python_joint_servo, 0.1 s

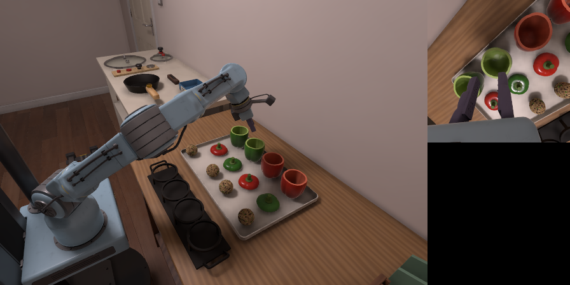R joints 45 51 79 79 -98 89 -144, 682 -107 153, 38 -21 -90, -49 -87 0, 31. Torso joints 349. Camera 223 -631 587, 40 70 -59, 87 -50 0
arm.servo_j([0.790, 0.884, 1.370, 1.386, -1.716, 1.557, -2.512])
arm.gripper.move(0.031)
torso.move(0.349)

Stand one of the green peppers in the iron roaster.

arm.servo_j([0.787, 0.876, 1.369, 1.375, -1.708, 1.563, -2.524])
torso.move(0.324)
